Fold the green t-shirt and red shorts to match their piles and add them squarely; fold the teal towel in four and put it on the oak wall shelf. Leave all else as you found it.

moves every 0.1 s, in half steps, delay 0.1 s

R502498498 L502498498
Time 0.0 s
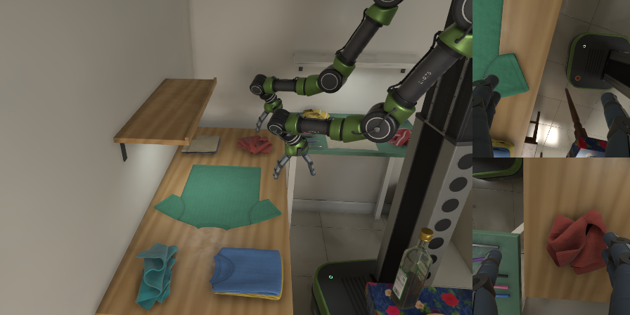C531 R544690640500600500400500491126t500425646i512574647m488574647e600613597 L556689535500600500600500509126t500575645i512426647m488426647e610613488

B504499497
B513496490
B525492480
B536488472
B544485466
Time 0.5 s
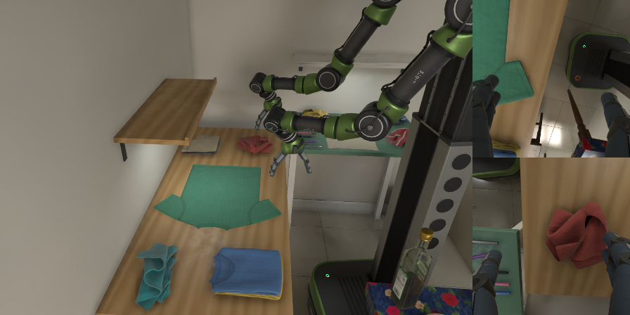C531 R542689647500600500400500496126t500425646i512574647m488574647e594613602 L549688541500600500600500504126t500575645i512426647m488426647e599613493

B548484463
B547484463
B542486467
B534489473
B522493482
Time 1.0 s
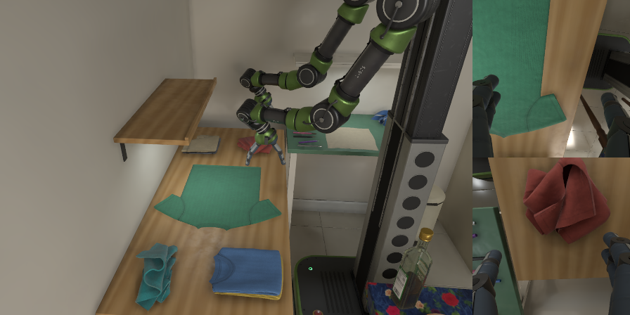C531 R533690668501600499400501508126t500425646i512574647m488574647e582613615 L527689562501600499600499492126t500575645i512426647m488426647e574613506

B509497492
hold
hold
hold
hold
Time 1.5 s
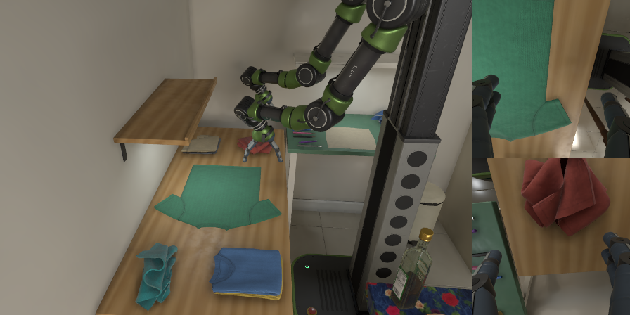C531 R535689669500600500400500509126t500425646i512574647m488574647e581614616 L527688563500600500600500491126t500575645i512426647m488426647e571613508

hold
hold
hold
hold
hold
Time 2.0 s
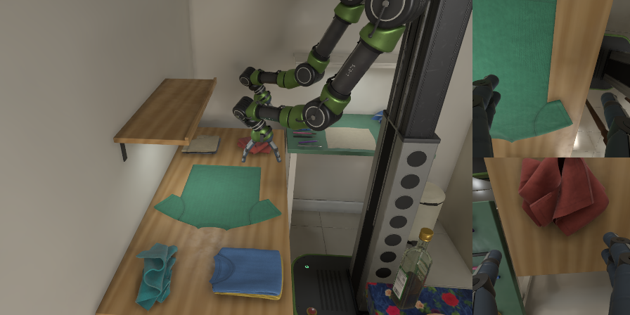C531 R533690670500600500400500509126t500425646i512574647m488574647e580613617 L526689564500600500600500491126t500575645i512426647m488426647e571613508

hold
hold
hold
R501500492504502506500t500504500i500496500m500496500 L502502494500492500500t500496500i500504500m500504500
R499502484507504515500t500512500i500488500m500488500 L505502486500484500500t500488500i500512500m500512500
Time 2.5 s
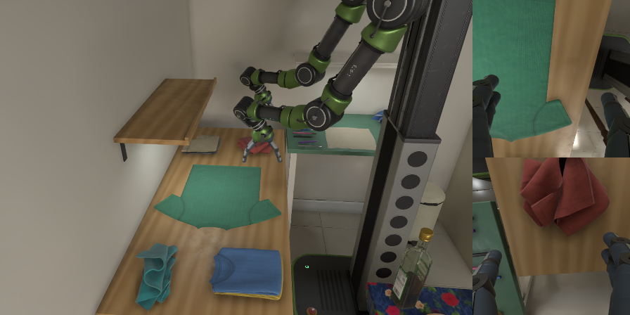C531 R533690670500600500400500509126t500426646i512573647m488573647e581613616 L526689563500600500600500492126t500574646i512427647m488427647e571613508

R500506472510508525500 L508504478500474500500t500488500i500512500m500512500
R499506464512510531500t500511499i500490499m500490499 L508504473500468500500t500489500i500511500m500511500
R499508458514512535500t500511499i500490499m500490499 L508506471502464500500t500489500i500511500m500511500
R499508456514514535500t500511500i500489500m500489500 L508508471500462500500t500489500i500511500m500511500
R499508456508518531500t500512500i500488500m500488500 L508508471500462500500t500489500i500511500m500511500
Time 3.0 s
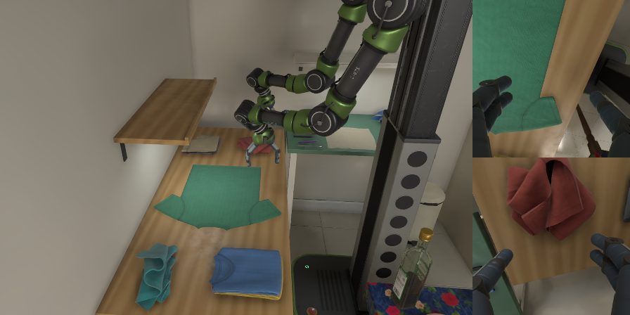C531 R532691663480598509404479515093t500444645i512555646m488555646e592619606 L527690559500600500599500513093t500556646i512446647m488446647e575616502

R499508456502526524500t500513500i500487500m500487500 L506508470500462500500t500489500i500511500m500511500
R497508454495532518500t500512500i500488500m500488500 L508508471500460500500t500489500i500511500m500511500
R498506450489536511500t500512500i500488500m500488500 L508506473500460500500t500489500i500511500m500511500
R498506448487536511500t500512500i500488500m500488500 L508506473500460502500t500489500i500512500m500512500
R498506444485538509500t500503500i500498500m500498500 L508506473500460502500t500489500i500511500m500511500
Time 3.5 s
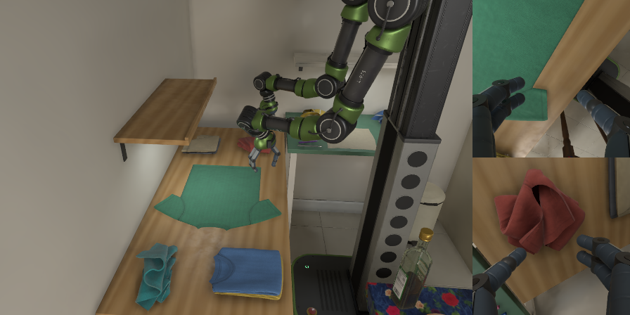C531 R531693653470594513414467539054t500464646i512536647m488536647e600621600 L528692553500600500590500543058t500538646i512463647m488463647e580619496

R498506442485538509500t500511498i500492499m500492499 L508506471502460502500t500494499i500505499m500505499
R496504442485538511500t500501500i500499500m500499500 L508506471502460500500i500503500m500503500
R498506442485536511500t500510498i500492499m500492499 L508506471502462500500t500494499i500505499m500505499
R498506442487536511500t500500501i500498501m500498501 L506506470500462500500t500486497i500511498m500511498
R498506442485538509500t500507499i500495499m500495499 L508506473500460500500t500496500i500503500m500503500
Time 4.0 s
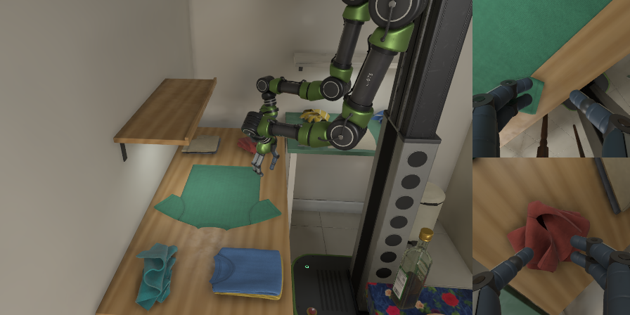C531 R530695642467593512428466561042t500471644i512530646m488530646e605622595 L530693547500600500577500564040t500528645i512471646m488471646e587621490

R496504442485538509500t500497501i500500501m500500501 L508506473500460500500t500503501i500498501m500498501
R496504442485536509500 L508506473500460500500
R496502444488536505500 L508506473500460500500
R496504444488534501500 L508506473500460500500
R496502446488532495500 L510504473500460500500
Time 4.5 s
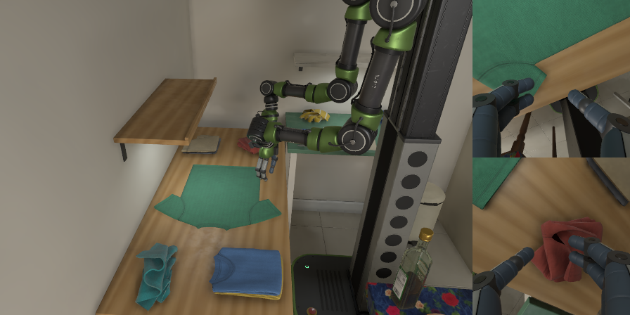C531 R529696631466593513449470581045t500469645i512530647m488530647e610622591 L531695542500600500555500584044t500531645i512470647m488470647e594622485

R496504446488532493500 L508504473500460502500
R496504444489532491500 L510504473500458502500
R496502444489532491500 L508506473500458502500
R494502445489530491500 L508506473500458500500
R494502445489530491500 L510504473500460500500
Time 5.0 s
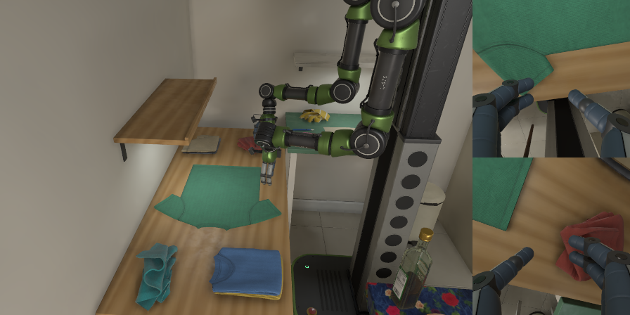C531 R528697618475596512469481593045t500468645i512530647m488530647e612622590 L532696536500600500525500597045t500531646i512470647m488470647e602622480

R494502445489530491500 L510504473500460500500
R494502445487532491500 L510504473500460500500
R496502446487532491500 L508504473500458500500
R496502446487532489500 L508504473500458500500
R496502446489532489500 L510504473500458502500
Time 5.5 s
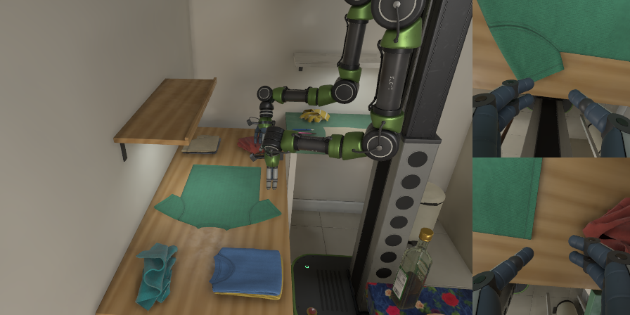C531 R527697608484598509488489599045t500468645i512530647m488530647e612622590 L534697531501600500499500600045t500531646i512470647m488470647e609622477

R494500445489530491500 L510504473500460502500
R494500445489530491500 L510504475500460502500
R494500447489532491500 L508504474500458500500
R496502448489530491500 L510504475500460500500
R495500456490526493500 L508502478500466500500
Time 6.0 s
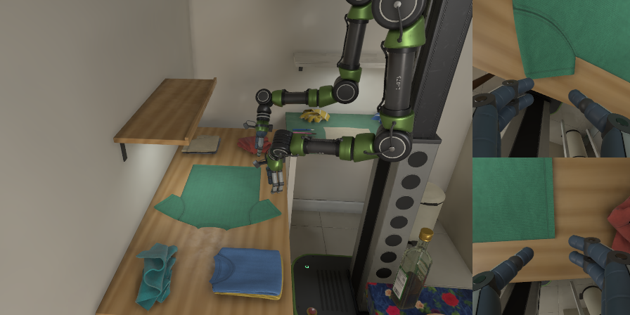C531 R525698596493600503512498599045t500468645i512530647m488530647e612622590 L535698525500600500467500594045t500531646i512470647m488470647e616621474

R498500466492520495500 L507502482500474500500
R499498480
hold
R502500498498502500500
R502500500
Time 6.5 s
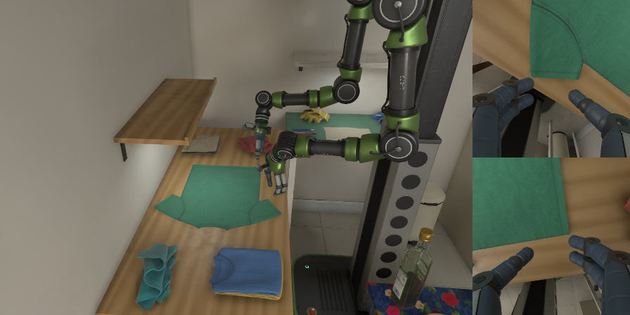C531 R525698593495600500519500598045t500468645i512530647m488530647e613622590 L536698524500600500459500591045t500531646i512470647m488470647e618620473

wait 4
R504498498 L504498498
hold
hold
R502498500
R502498500
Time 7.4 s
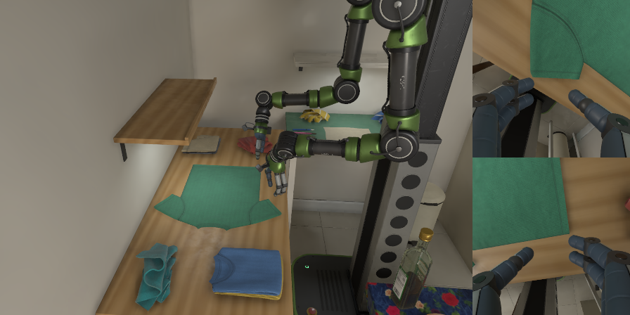C531 R525698593495600500519501598045t500468645i512530647m488530647e613622590 L536698524500600500459500591045t500531646i512470647m488470647e619620472

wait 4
R502498500e502508500 Le504506498
Re504514500 Le504512496
Re504520498 L504498498e506518496
Re506524498 Le506522496
Re506528498 Le506526496
Re506532498 L502498500e506530496
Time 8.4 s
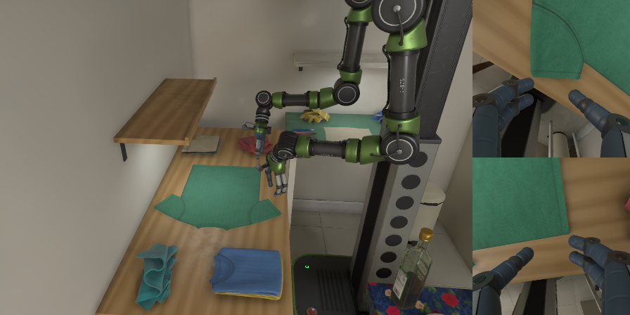C531 R525698593495600500519501598045t500468645i512530647m488530647e613626590 L536698523500600500459500591045t500531646i512470647m488470647e620624472

Re506536498 Le506534496
R502496500e506540498 Le506538496
Re504544498 Le506542496
Re504548498 Le504546496
Re502552500 Le504550496
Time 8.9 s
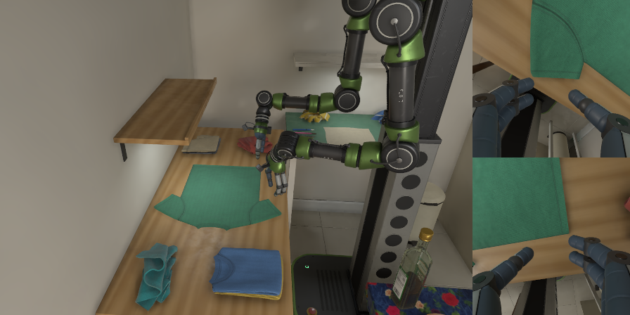C531 R525698593495600500519501598045t500468645i512530647m488530647e615634590 L536698523500600500459500591045t500531646i512470647m488470647e621632471

Re502554500 Le504552498
Re500554500 Le502554498
Re498554500 Le500554498
Re498554500 Le500554500
Re496554502 Le498554500
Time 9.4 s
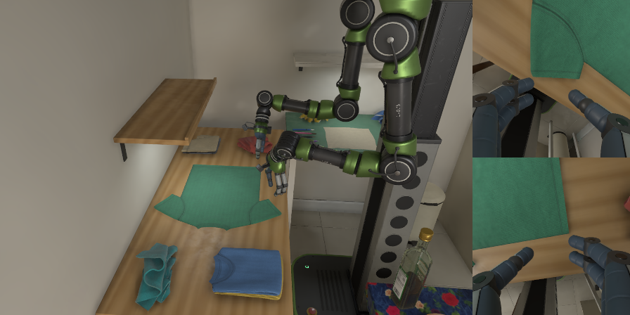C531 R525698593495600500519501598045t500468645i512530647m488530647e615645590 L536698523500600500459500591045t500531646i512470647m488470647e622643471

Re494554502 Le496554502
Re494554502 L500498500e496556502
Re492554501 Le494556502
Re490554503 Le492556503
Re490554503 Le492556503
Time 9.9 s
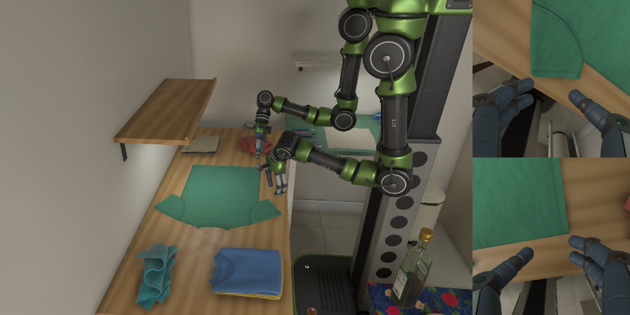C531 R525698593495600500519501598045t500468645i512530647m488530647e614656590 L536698523500600500459500591045t500531646i512470647m488470647e621654471

R502500498e488554503 Le490556503
Re486554503 Le490556503
Re486554503 Le488556505
Re484554505 Le486556505
Re482554505 Le483558507
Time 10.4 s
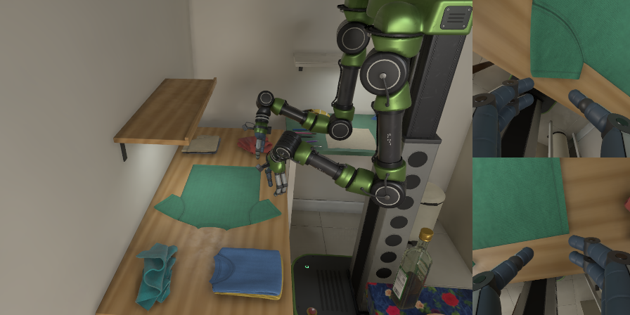C531 R525698593495600500519501598045t500468645i512530647m488530647e611667591 L536698523500600500459500591045t500531646i512470647m488470647e619665473

Re480554505 Le483558507
Re480550505 Le481554507
Re482542505 L502500500e483546507
Re484534503 Le486538505
R502500500e488528503 Le488530505
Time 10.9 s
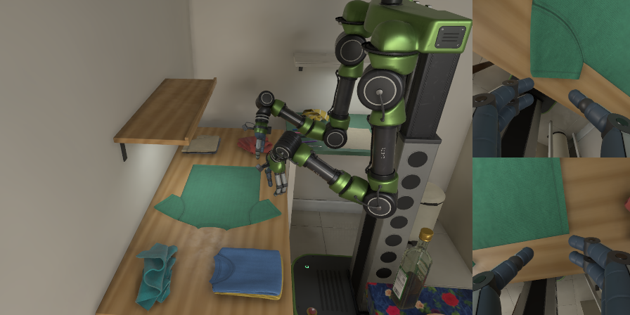C531 R525698593495600500519501598045t500468645i512530647m488530647e608677591 L536698523500600500459500591045t500531646i512470647m488470647e615676474

Re490522503 Le490526503
hold
Re494512502 Le494514502
hold
hold
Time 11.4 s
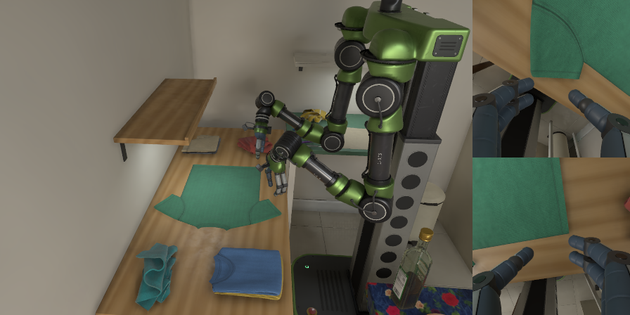C531 R525698593495600500519501598045t500468645i512530647m488530647e606681592 L536698524500600500459500591045t500531646i512470647m488470647e614680475

hold
hold
R502516498 L502516500
R500534498500500498500 L502534500500498500500
R498558498 L502558500
R496572496500500496500 L500570500
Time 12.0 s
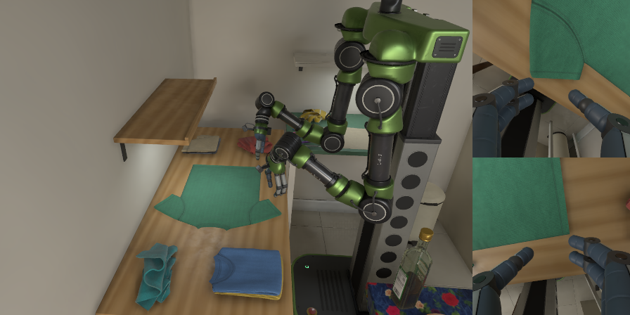C531 R525701592495600500519501598045t500468645i512530647m488530647e607681592 L536701524501600500459500591045t500531646i512470647m488470647e615679474

R496580496500500496500 L500580500498498502500
R496580496 L500580500
R498568498500498498500 L500568500500496502500
R498552498 L500552500
R500530498 L502530500
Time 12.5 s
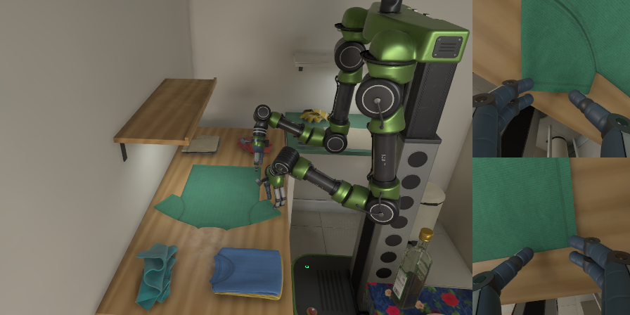C531 R524716592498600500518500598045t500468645i512530647m488530647e610681591 L536716524500600500457500590045t500531646i512470647m488470647e619679472

R502514498500500500500 L502514500
hold
R502500500
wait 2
L502500500
R502502500 L502502500
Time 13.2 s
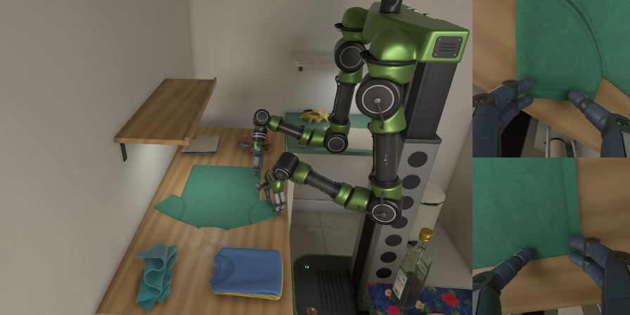C531 R523719592498600500518500598045t500468645i512530647m488530647e610681591 L536719524500600500457500590045t500531646i512470647m488470647e620678472

R502504500 L502504500
R502506500 L502506498
R502506498 L502506498
R502506498 L502506498
R502506498 L502504500
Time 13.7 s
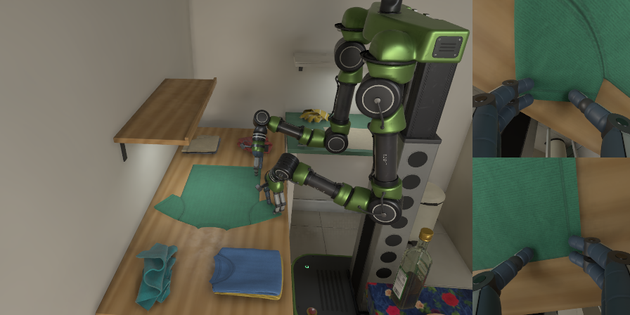C531 R523720592498600500518500598045t500468645i512530647m488530647e610681591 L536720524500600500457500590045t500531646i512470647m488470647e620678471

R502506500 L502504500
R502508500
R502506500i500500499m500500499
hold
Li500499500
Lt500501500m500499500
Ri500500501
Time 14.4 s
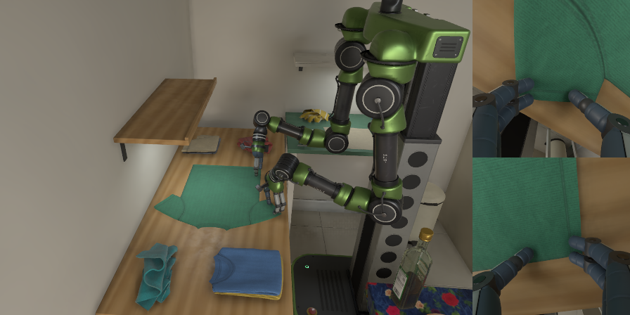C531 R523720592498600500518500598045t500468645i512530646m488530646e610681591 L536720524500600500457500590045t500532645i512470646m488470646e620678471

hold
Rt500500501m500500501
R502504498t500504501i500497501m500497501 Lt500496500i500504500m500504500
Rt500505500i500496500m500496500 Lt500495500i500505500
Rt500505500i500495500m500495500 L500504502m500505500
R502506496t500506500i500495500m500495500 Lt500495500i500505500m500505500
Ri500495500m500495500 Lt500495500i500505500
R500504496t500505500i500495500m500495500 L500504502t500495500m500504500
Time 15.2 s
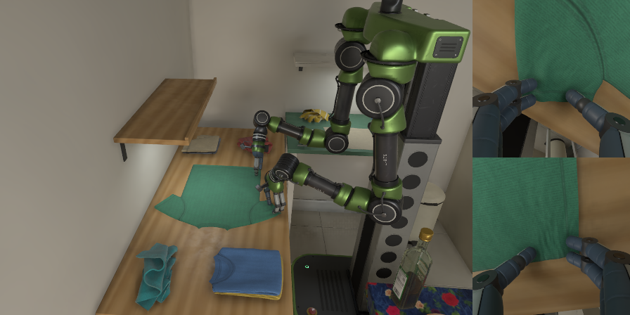C531 R523720591498600500518500598035t500473646i512526646m488525647e610681591 L535720524500600500457500590035t500526645i512475646m488475646e620678471

R502504496t500506500i500495500m500495500 Lt500495500i500504500m500504500
R500506496i500495500m500495500 L500504502t500495500i500504500m500504500
Rt500505500i500496500m500495500 L500504502t500495500i500504500m500504500
R502504498t500506500i500496500m500495500 Lt500495500i500504500m500504500
R502504498i500496500m500495500 L502504502t500495500i500504500
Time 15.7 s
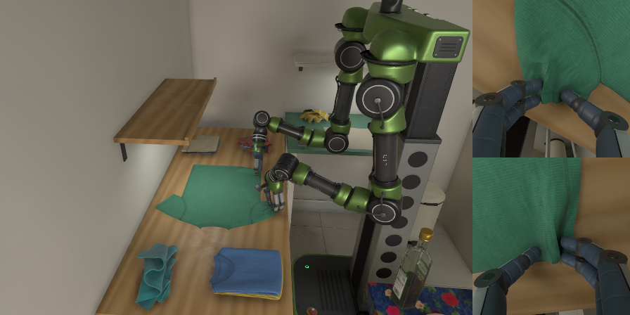C531 R523720590498600500518501598021t500480646i512519646m488518647e610681591 L535720525499600500457500590022t500520645i512481646m488480646e620678472

R502506496t500505500i500496500m500495500 L502504502t500495500i500504500m500504500
Rt500505500i500496500m500495500 L502504502t500495500i500504500
R502504496t500505500i500496500m500495500 L500504502t500495500i500504500m500503500
Rt500505500i500496500m500495500 Lt500495500i500504501m500503501
R502506498t500505500i500496500m500495500 L502506502t500495500i500504501m500503501
